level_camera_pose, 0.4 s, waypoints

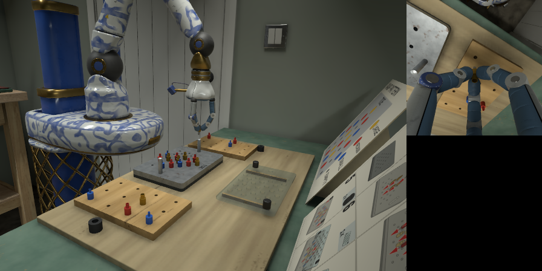R -6 213 828, 0 100 0, 49 0 87, 7, tips 0 -11 146, 10 6 146, -10 6 146. Base. Camera 301, 1 28 96, 100 -3 0
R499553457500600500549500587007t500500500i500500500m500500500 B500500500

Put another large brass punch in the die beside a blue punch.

R488553434499600500549500587000t500510495i487493492m513493492
